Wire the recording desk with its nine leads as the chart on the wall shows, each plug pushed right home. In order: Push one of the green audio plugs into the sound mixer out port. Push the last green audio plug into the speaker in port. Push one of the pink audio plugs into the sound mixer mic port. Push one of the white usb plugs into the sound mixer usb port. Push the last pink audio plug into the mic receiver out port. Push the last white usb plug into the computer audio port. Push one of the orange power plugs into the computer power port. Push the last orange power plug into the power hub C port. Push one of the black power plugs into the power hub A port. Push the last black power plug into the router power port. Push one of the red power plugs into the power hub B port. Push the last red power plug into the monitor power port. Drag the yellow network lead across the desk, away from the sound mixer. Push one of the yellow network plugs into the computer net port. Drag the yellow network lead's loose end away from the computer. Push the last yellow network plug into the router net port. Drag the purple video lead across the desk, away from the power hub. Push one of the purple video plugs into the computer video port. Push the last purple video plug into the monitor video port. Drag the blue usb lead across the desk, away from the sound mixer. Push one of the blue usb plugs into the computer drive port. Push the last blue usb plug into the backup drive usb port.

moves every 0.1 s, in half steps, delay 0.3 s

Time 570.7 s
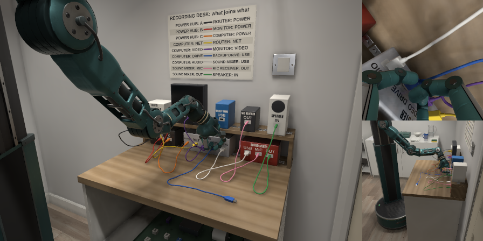C515 R530597488515596522401516499014t500483639i490494620m485509639e472545417

R506494517
R505494519
R506494522
R504498516
R502498515
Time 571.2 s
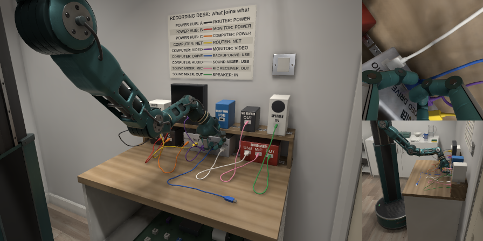C515 R530597489515596522401516499014t500483639i490494621m485509639e473544418

hold
hold
hold
R500496512
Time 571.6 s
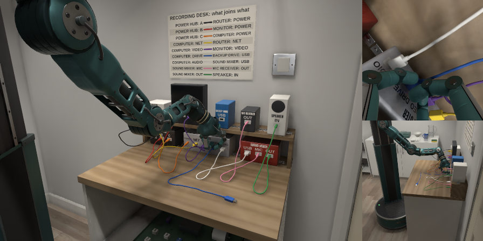C515 R530597489515596522401516499014t500483639i490494621m485509639e473544419

R499496506
R496498502
R495498501
R494498499
hold
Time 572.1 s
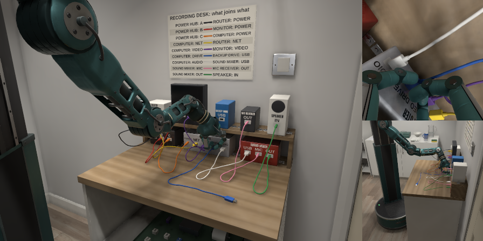C515 R530597489515596523401516499014t500483640i490494621m485509639e473545418

hold
Rt500521483m526485476
Rt500508495m510494494
Rt500499500m500500501
Rt500498500i501501500m499501500
